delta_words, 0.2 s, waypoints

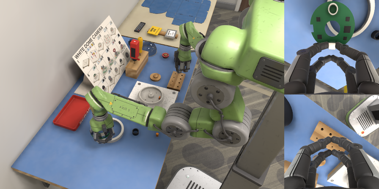R 236 951 1099, 0 100 -1, 26 -1 -96, 0, tips 18 -7 146, 18 6 146, -18 6 146, -18 -7 146. L -150 953 643, 0 100 0, 92 0 39, 9, tips 19 13 145, 18 -12 145, -18 -5 145, -18 4 146. Base. Camera 1042, 1 72 69, 100 -2 0

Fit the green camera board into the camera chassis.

R right 0 open 1t500503498i500497499m500497499r500503499 L right 14 up 7 away 34 cw 20 close 9t500473485i500538475m500537472r500461469 B500500500
